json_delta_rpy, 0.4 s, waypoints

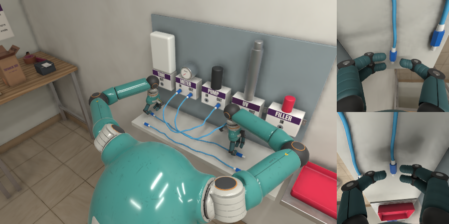R 494 -125 37, 7 -20 -98, 100 0 8, 25, tips 0 -21 130, 12 21 130, -12 21 130. L 526 424 38, 11 18 -98, -97 23 -7, 26, tips 0 22 130, 12 -21 131, -12 -21 130. Base. Camera -338 -351 902, 63 48 -60, 58 -82 -5

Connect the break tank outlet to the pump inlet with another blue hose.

{"right": {"position": {"x": 1.9, "y": -2.6, "z": -39.0}, "rotation": {"roll": 0.0, "pitch": -1.1, "yaw": -1.0}, "thumb": {"thumb_x": 0.0, "thumb_y": -0.3, "thumb_z": 0.0}, "index": {"index_x": 0.0, "index_y": 0.7, "index_z": 0.0}, "middle": {"middle_x": 0.0, "middle_y": 0.7, "middle_z": 0.0}}, "left": {"position": {"x": 3.0, "y": 0.8, "z": -38.3}, "rotation": {"roll": -0.3, "pitch": -0.1, "yaw": -0.8}, "grip": 0.21, "thumb": {"thumb_x": 0.0, "thumb_y": 0.5, "thumb_z": 0.8}, "index": {"index_x": 0.0, "index_y": -0.7, "index_z": 0.2}, "middle": {"middle_x": 0.0, "middle_y": -0.8, "middle_z": 0.3}}, "base": {"forward": 0.3, "left": 0.0, "turn_left": 0.0}}
